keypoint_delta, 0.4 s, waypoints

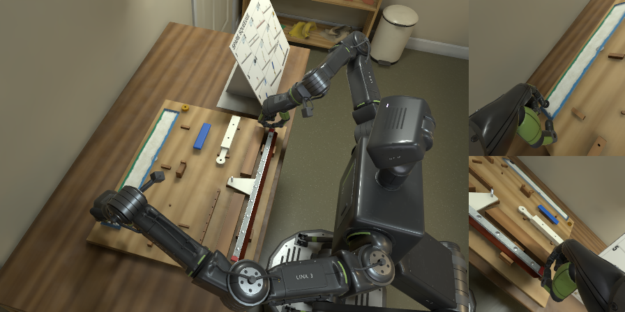R 154 895 807, 0 100 -1, -99 0 13, 0, tips 17 40 105, 19 52 107, 6 44 68, -10 42 61, -22 40 54. L -267 883 465, 2 100 -1, 79 -2 -62, 18, tips 17 -24 106, 17 -70 108, 6 -43 75, -10 -40 66, -21 -39 59. Base. Camera 945, 3 79 61, 100 -4 0

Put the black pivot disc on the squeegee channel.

R500500501505500498496500500t501501500i500498499m500500500r500500500l501500500 L456528514503501504490500500t500500500i500500500m500500500r500500499l500500500 B500500500
